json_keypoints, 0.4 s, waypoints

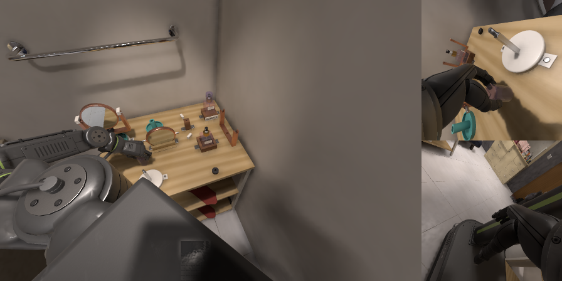R -7 -240 553, -3 13 -99, -93 35 7, 81, tips 13 -10 103, 18 89 104, 3 90 105, -11 90 102, -24 88 86. L 224 488 806, 14 24 -96, -64 76 10, 31, tips 13 -17 104, 20 -60 105, 6 -60 105, -8 -34 51, -18 -33 46. Base. Head 35 51. Camera 111 44 1361, 51 36 -78, 57 -82 0
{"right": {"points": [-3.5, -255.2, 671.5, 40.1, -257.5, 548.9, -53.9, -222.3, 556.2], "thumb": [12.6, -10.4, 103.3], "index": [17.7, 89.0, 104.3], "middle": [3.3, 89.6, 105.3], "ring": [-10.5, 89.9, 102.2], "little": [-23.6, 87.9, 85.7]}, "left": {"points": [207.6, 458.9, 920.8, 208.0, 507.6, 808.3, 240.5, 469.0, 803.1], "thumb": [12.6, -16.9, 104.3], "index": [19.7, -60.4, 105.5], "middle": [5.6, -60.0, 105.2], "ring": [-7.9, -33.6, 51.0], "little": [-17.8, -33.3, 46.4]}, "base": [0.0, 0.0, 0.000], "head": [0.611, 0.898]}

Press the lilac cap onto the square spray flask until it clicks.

{"right": {"points": [-2.6, -255.3, 671.5, 40.7, -257.5, 548.9, -53.2, -222.3, 556.3]}, "left": {"points": [208.4, 458.1, 940.7, 213.1, 501.5, 827.5, 236.6, 473.9, 823.7], "thumb": [13.5, -31.4, 101.3], "index": [18.8, -52.8, 104.1], "middle": [5.4, -52.5, 103.0], "ring": [-7.9, -34.1, 48.5], "little": [-17.7, -33.2, 44.7]}, "base": [0.0, -0.1, -0.001], "head": [0.609, 0.898]}
